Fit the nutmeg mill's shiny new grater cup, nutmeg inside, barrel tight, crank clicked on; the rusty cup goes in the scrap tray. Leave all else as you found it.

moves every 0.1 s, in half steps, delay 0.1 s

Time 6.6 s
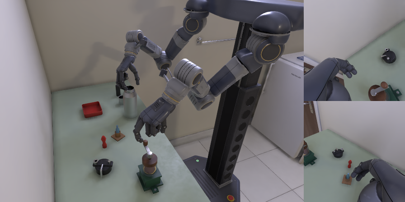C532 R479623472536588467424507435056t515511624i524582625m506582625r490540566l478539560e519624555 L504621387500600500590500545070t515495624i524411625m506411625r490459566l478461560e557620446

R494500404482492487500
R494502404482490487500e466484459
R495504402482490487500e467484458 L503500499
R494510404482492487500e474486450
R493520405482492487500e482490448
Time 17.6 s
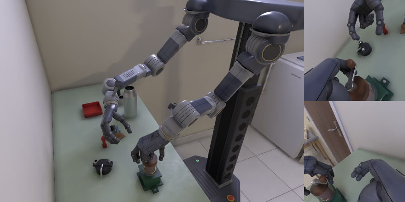C532 R475645412565557450439500420056t515511624i524582625m506582625r490540566l478539560e508615518 L502652389501600500599499484067t515494624i524412625m506412626r490460566l479461559e565626438

L503498499502610501500
L503498499502606501500t500496500i499505500m500504500
L504498500500592500500t500495500i499506500m500505500
L504496500499572502500t500495500i500505500m500505500
L503496502499544502500t500495500i500505500m500505500
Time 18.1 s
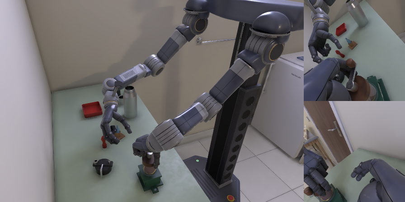C532 R475645412565557450439500420056t515511624i524582625m506582625r490540566l478539560e508615518 L502652388500600500544500410059t515491624i523417625m506416626r490460566l479461559e556615419

L502498504500518500500t500496500i500505500m500505500
L501498503500506500500t500496500i500505500m500505500
Lt500501500i501500500m500505500
Lt500496500i500502500m500502499
L502500501t500484498i499507499m500507498r500500498l500500498
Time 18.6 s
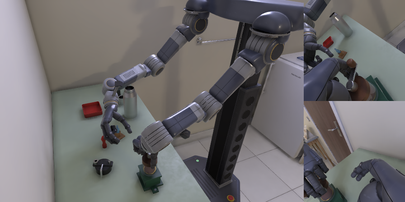C532 R475645412565557450439500420056t515511624i524582625m506582625r490540566l478539560e508616518 L502651389500600500530500405053t516489625i524421625m506422626r490460566l479461559e555613418

Lt501473495i498513498m500511496r500500497
Lt501470494i499514498m500513496r500500497l501500497
Lt501470493i499516497m500515496r500500497
Lr500500497l501500498
Lr500500497l500500498
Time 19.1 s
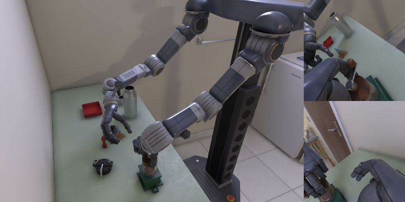C532 R475645412565557450439500420056t515511624i524582625m506582625r490540566l478539560e508615518 L502651388500600500531500405049t516486624i524422625m506422625r490460561l479461556e555613418

Lr500500497l500500498
L501496503500490500500
L501494503500474500500r500499497l500499498
L501494503500448500500
L501494503500416500500e519538559
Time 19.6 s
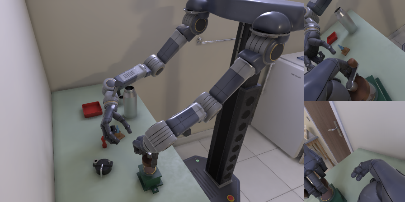C532 R475645412565557450439500420056t515511624i524582625m506582625r490540566l478539560e508615518 L502651388500600500550500413049t515486624i525422625m506422625r490459557l479460552e557617421

L501494503500396500500r500499499l500499499
L501496503500392500500
L501496503498392499500e541538580
L501496503498390499500t503470493r499499499l500499499
L501496503500390500500
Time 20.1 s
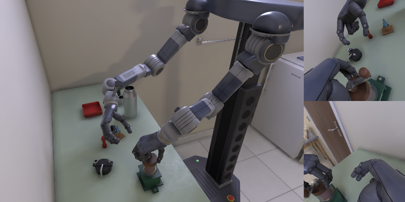C532 R475645412565557450439500420056t515511624i524582625m506582625r490540566l478539560e508615518 L502651388501600500600499497049t514486624i524423625m506422625r490458556l478458551e568628443

L502496501500392500500e536518561
L501496503498392499500
L501496503498392499500t504470493r500499500
L501496503498390499500
L501496503498390499500
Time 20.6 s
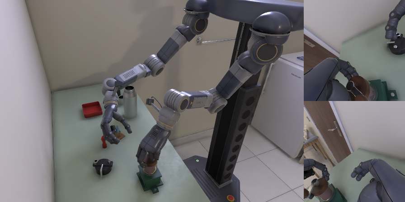C532 R475645412565557450439500420056t515511624i524582625m506582625r490540566l478539560e508616518 L502651388500600501562500578049t515486624i524423625m506422625r490457556l478458551e574630454

L501496503501390498500
L501496503501390498500
L501496503499392497500e412430500
L501496503499392497500t505470493
L501496503501390498500
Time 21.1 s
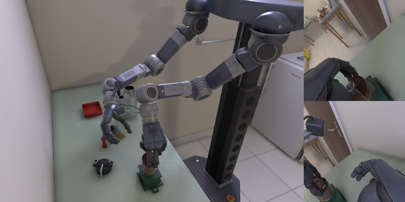C532 R475645412565557450439500420056t515511624i524582625m506582625r490540566l478539560e508615518 L502651388499600500455500589049t515486624i524423625m506422625r490457556l478458551e554614459

L499494502501390498500
L499494502501404498500
L499494502501424498500t504472494
L500494500501454498500t502487498i499507499m500507498
L502498501502482501500t500501500i500501500m500501500
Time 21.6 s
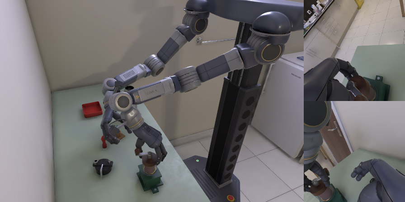C532 R475645412565557450439500420056t515511624i524582625m506582625r490540566l478539560e508615518 L502651388500600500405501532049t516486624i524422625m506422625r490457556l478458551e539598444

L502498501502500501500t500502500i500499500m500499500
L501498503500510500500t501503500i500498500m500498500
L501498503501540498500t501503500i500497500m500497500
L502500501503578499500t500508500i500492500m500492500r500501502l500501502e535550562
L502500501502602501500t499506500i499491500m500491500r500503504l500501503
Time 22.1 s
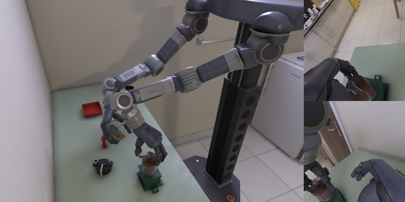C532 R475645412565557450439500420056t515511624i524582625m506582625r490540566l478539560e508616518 L502651389500600500414500550058t516490624i525417625m506417625r490457556l478458551e541600447

L504498500500608500500i499494500r500502506l501502506
L504496500498610499500i499500500m500499500r500501504l501501503
L504498500500610500500t500499500i500502500m500502500l501502503
L503498499500608500500t500499500r500500502l501501503e572556507
L504498498499608502500
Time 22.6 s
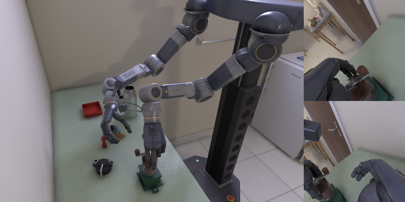C532 R475645412565557450439500420056t515511624i524582625m506582625r490540566l478539560e508616518 L502651389500600501509499600068t515494624i524412625m506412625r490460563l479461557e565623461

L503498499500608500500r500500502
L503498499500608500500r500500502l500500501
L503500499502608501500r500500502
L503500499502610501500
L502500501502610501500e470490448
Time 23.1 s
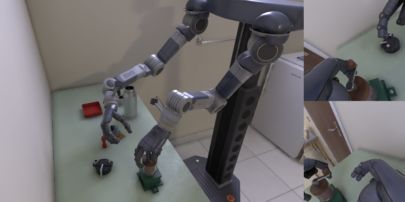C532 R475645412565557450439500420056t515511624i524582625m506582625r490540566l478539560e508615518 L502651389501600500585499552067t515494624i524412625m506412625r490460566l479461559e573630453

L502500501502610501500
L502498501502610501500
L502498501502610501500
L502498501502608501500e450454420
L504498500500608500500t500499500i500501500m500501500
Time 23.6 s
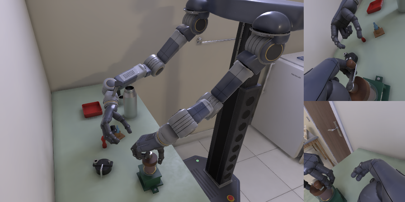C532 R475645412565557450439500420056t515511624i524582625m506582625r490540566l478539560e508615518 L502651389500600500583500444067t515494624i524412625m506412625r490460566l479461559e560622432

L504496500499598502500t500494500i500506500m500505500
L504496500502582501500
L502498501500556500500t500495500i500505500m500505500
L502498501500528500500t500496500i500505500m500505500
L503498502500510500500t500496500i500505500m500505500
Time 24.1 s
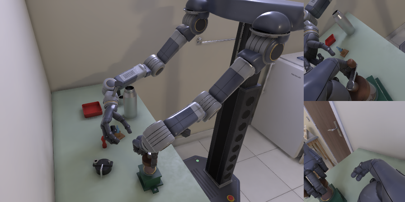C532 R475645412565557450439500420056t515511624i524582625m506582625r490540566l478539560e508615518 L502651388500600500532500405054t516488624i524419625m506419625r490460566l479461559e555613418

Lt499501500i500501500m500505500
Lt499499500m500501500
Lt500487499i499506500m500505499r500500499l500500499
Lt502476496i499511499m500510497r500500497l501500497
L502498501500490500500t502470494i499514498m500514496
L501496503500474500500t502472494r500500497l501499497
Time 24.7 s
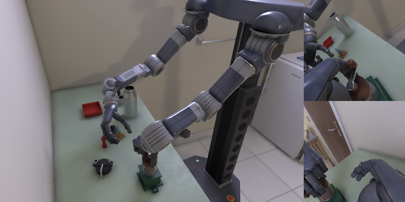C532 R475645412565557450439500420056t515511624i524582625m506582625r490540566l478539560e508615518 L502651388500600500532500405049t515485624i524421625m506421625r490460564l479461557e555613418

L501496503499446502500t502471493i498516497m500516496r500500497
L501496503499416502500l500500498e518538561
L501496503500398500500r500500497l500500498
L501496503500392500500
L501496503498392499500t503470493r500499497l500499498
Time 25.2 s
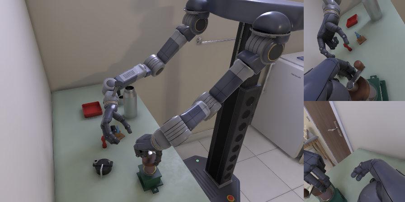C532 R475645412565557450439500420056t515511624i524582625m506582625r490540566l478539560e508615518 L502651388500600500579500439049t515485624i524422625m506422625r490460560l479460554e560621430

L501496503500392500500e543532576
L501496503500390500500
L501496503500390500500r500499498l500499499
L501496503498392499500
L501496503498392499500e496490551
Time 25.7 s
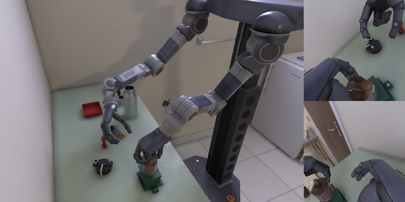C532 R475645412565557450439500420056t515511624i524582625m506582625r490540566l478539560e508615518 L502651388500600501588500547049t515485624i524422625m506422625r490458557l478459552e574630452

L501496503498390499500r500498499l500499499
L501496503500390500500
L501496503501392498500
L501496503499392497500
L501496503499390497500
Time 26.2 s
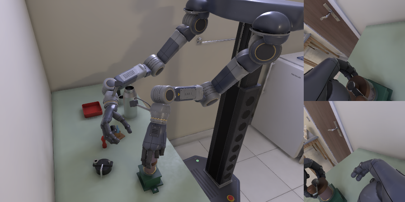C532 R475645412565557450439500420056t515511624i524582625m506582625r490540566l478539560e508615518 L502650388499600501505499600049t515485624i524422625m506422625r490457555l478458551e562621461

L499496502499390497500
L499496502501390498500
L501496503501392498500
L501496503501404498500
L501494503501424498500t503472494i499515498m499515496
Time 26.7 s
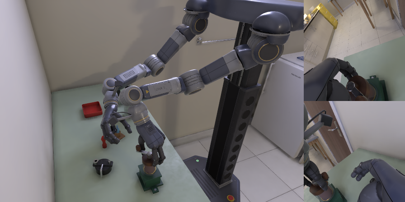C532 R475645412565557450439500420056t515511624i524582625m506582625r490540566l478539560e508615518 L502650388500600500417500556049t515485624i524422625m506422625r490457555l478458551e542602449

L501496503501454498500t501486498i499507499m500507498
L502498501t500501500i499500500m501500500
L502498501502500501500t500502500i500499500m500499500
L501498503502510501500t500503500i500498500m500498500
L501500503500538500500t500503500i500497500m500497500e511520532
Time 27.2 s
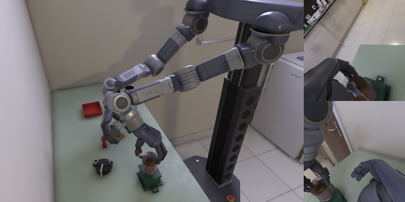C532 R475645412565557450439500420056t515511624i524582625m506582625r490540566l478539560e508616518 L502650388500600500405500532053t515487624i524419625m506419626r490457555l478458551e540598444

L502500501500578500500t500508500i500492500m500492500r500502502l500502502
L503498502500602500500i500492500m500492500r500501504l500501503
L503498502500608500500t500504500i500496500m500496500r500502507l500501504e569574561
L504498500500610500500l501502504
L504498498500610500500i500501500m500501500r500500504l501502504
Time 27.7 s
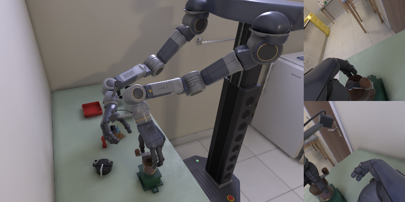C532 R475645412565557450439500420056t515511624i524582625m506582625r490540566l478539560e508616518 L502651389500600501458499591069t515495624i524411625m506411626r490459561l478459554e556616461

L504498498500608500500r500500502l501501504
L503498499500608500500r500500502l500500502
L503498499500608500500l500500502
L503500499499608502500t500499500r500501502
L503500499499608502500
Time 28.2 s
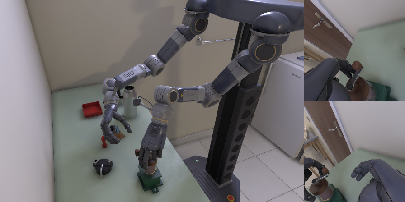C532 R475645412565557450439500420056t515511624i524582625m506582625r490540566l478539560e508616518 L502650389501600500557499582068t515495624i524412625m506412626r490459565l478461559e572629457

L503500502502610501500e490502453
L503500502503610499500
L502500501502610501500
L500500500502610501500
L502498501502610501500e444460421
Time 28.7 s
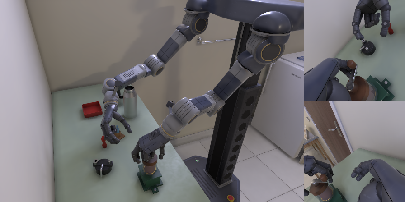C532 R475645412565557450439500420056t515511624i524582625m506582625r490540566l478539560e508615518 L502651389500600500600500503068t515494624i524412625m506412626r490460566l478461560e568628445

L503496499502608501500
L503496499500608500500t500499500m500501500
L504498500500598500500t500495500i500505500m500505500
L504498500500582500500
L503498502500556500500t500495500i500505500m500505500
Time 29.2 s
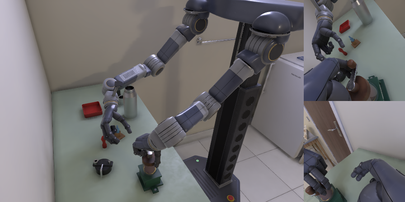C532 R475645412565557450439500420056t515511624i524582625m506582625r490540566l478539560e508616518 L502651388500600500549500413062t515491624i524415625m506415626r490460566l478461560e555615421

L502498501500528500500t500496500i500505500m500505500
Lt500496500i500505500m500505500
L502498504500502500500t500496500i500505500m500505500
Lt500499500i500501500m500501500
Lt501488499i499505500m500505499r500500498l501500499
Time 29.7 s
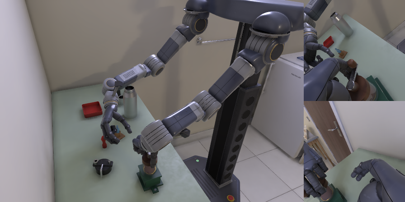C532 R475645412565557450439500420056t515511624i524582625m506582625r490540566l478539560e508616518 L502650389500600500531500405052t515488624i524420626m506421626r490460566l478461560e554612418

Lt501477496i499510499m500510497r500500497l501500497
L502498501500490500500t502470494i499514498m500514496
L503494502500474500500t502472494r500500497l501500497
L502494504499450502500t503470493i499516497m500516496r500500497e507522536
L501494503499422502500l500500498
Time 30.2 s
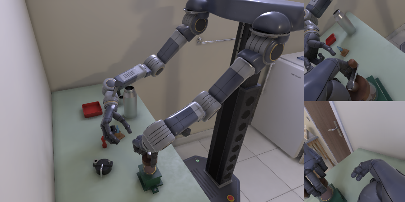C532 R475645412565557450439500420056t515511624i524582625m506582625r490540566l478539560e508616518 L502650388501600500544500410049t514485624i524421626m506421625r491460562l479461556e556616422

L501494503500404500500r499500497l500500498
L501494503500400500500
L502496504500400500500t505470493r500499497l500499498e533536575
L502496504500400500500
L501496503500400500500
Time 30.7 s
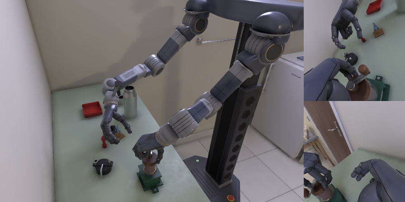C532 R475645412565557450439500420056t515511624i524582625m506582625r490540566l478539560e508616518 L502650388500600500598500479049t514485624i525422625m507422626r490460558l479460553e565627442

L501496503498400499500r499499499l500499499
L500496504498400499500e529508558
L500496504500400500500
L500496504500400500500t505470493r500499499l500499499
L500496504498400499500
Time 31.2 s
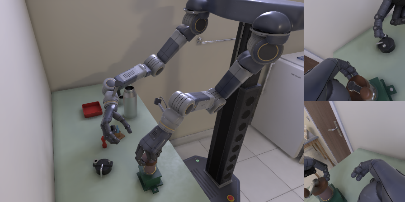C532 R475645412565557450439500420056t515511624i524582625m506582625r490540566l478539560e508615518 L502650388500600501573499568049t515485624i525421625m507422625r490459557l478459552e572629456

L500496504498400499500
L498496503498400499500
L498496503499400497500
L498496503499400497500
L498496503499400497500
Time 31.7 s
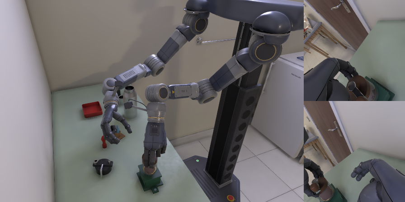C532 R475645412565557450439500420056t515511624i524582625m506582625r490540566l478539560e508615518 L503650388499600501497499600049t515485624i525421625m507422625r490458556l478458551e562621462

L496494502500400500500e418424466
L497494501500400500500
L497494501501400498500
L500494500501416498500
L502492501500444500500
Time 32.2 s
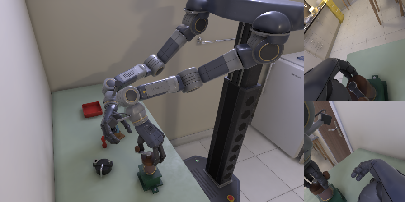C532 R475645412565557450439500420056t515511624i524582625m506582625r490540566l478539560e508615518 L502650389500600500416500555049t516485625i525421625m506422625r490458556l478458551e543602451

L502492501500470500500
L502494501500488500500
hold
hold
R505498499 L503494502
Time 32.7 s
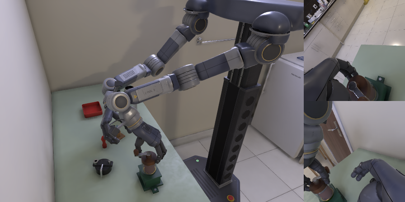C532 R475645412565557450439500420056t515511624i524582625m506582625r490540566l478539560e508616518 L502649388500600500404500529049t517485625i525421625m506422625r490458556l478458551e539596444

R516502488 L503474502
R527504477 L504452500
R542508464 L505432499500506500500e488474512
R551510456 L509426496500512500500e487466522
R555512453 L516442493500522500500t501470492i497516497m500513496r500499499e494480531
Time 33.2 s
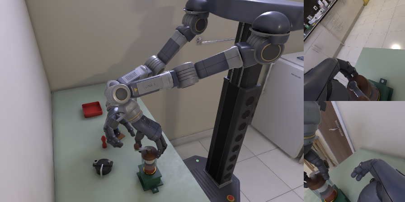C532 R482647405565557451440500420056t515511624i524582625m506582625r490540566l478539560e510617514 L502638388500600500405500532048t517485625i525421625m506423625r490458556l478458551e537591448

R551510456 L523464488500530500500e502498536
R541508466 L527480486500534500500e510514534
R527504477 L525486485500536500500e514522527
R515502490 L525490485498538499500e516526523
L524492486498538499500e516526523
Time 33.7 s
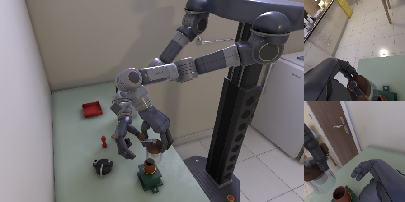C532 R492649396565557451440500420056t515511624i524582625m506582625r490540566l478539560e513617510 L508630384500600500419499559048t517485624i524421625m506423625r490457556l478458551e540595457

L523490488500536500500
L524490486500536500500t500470493
R502498501 L525490485500536500500
L524492486500536500500
L524492486498536499500
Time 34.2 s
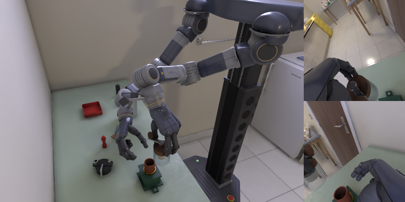C532 R492649396565557450439500420056t515511624i524582625m506582625r490540566l478539560e513617510 L514628380500600501445499583048t515485624i524421625m506423625r490457556l478458551e545602462

L526490487498536499500
L526490487500536500500
L524490486500536500500
L525492485500536500500
L525492485500536500500
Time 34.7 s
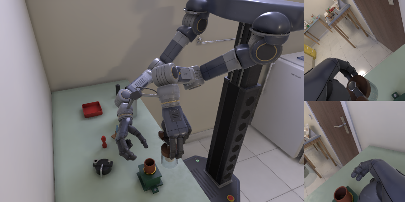C532 R492649396565557450439500420056t515511624i524582625m506582625r490540566l478539560e513617510 L520626376500600500477500597048t515485624i524421625m506423625r490457556l478458551e550608464

L524490486500536500500
L524490486500536500500
L524490486500536500500
L525490485500536500500
L524490486499536502500
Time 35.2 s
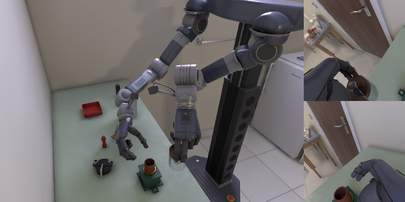C532 R492649396565557450439500420056t515511624i524582625m506582625r490540566l478539560e513617510 L526624371500600500511500599048t515485624i524421625m506423625r490457556l478458551e551610461

L520492489499532502500
L513494494500518500500
L507498500500506500500
hold
hold
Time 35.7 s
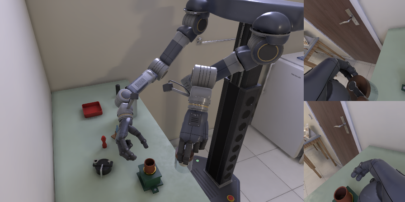C532 R492649395565557450439500420056t515511624i524582625m506582625r490540566l478539560e513617510 L530623369500600500530500595048t515485624i524421625m506423625r490457556l478458551e551611458

hold
hold
hold
hold
hold
